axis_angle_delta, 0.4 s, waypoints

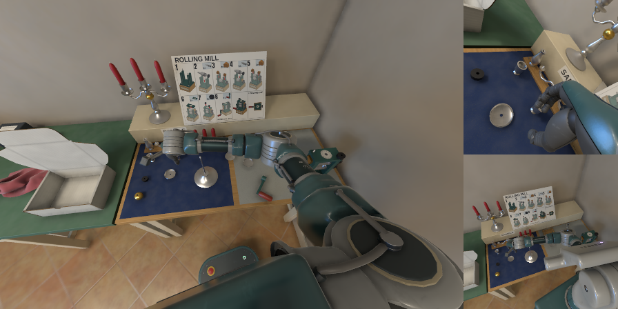R 565 99 91, 0 -1 -100, 93 36 0, 37, tips 15 20 125, 24 73 125, 6 73 125, -10 40 66, -21 40 60. Camera 123 -25 664, 55 -18 -82, -31 -95 0

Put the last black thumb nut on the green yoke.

position: -0.4 11.4 -3.2; rotation: 0.03 -0.01 1.00 19.7; gripper: 3.7; thumb: 0.0 0.0 0.0; index: 0.0 0.0 0.0; ring: 0.0 0.0 0.0; little: 0.0 0.0 0.0
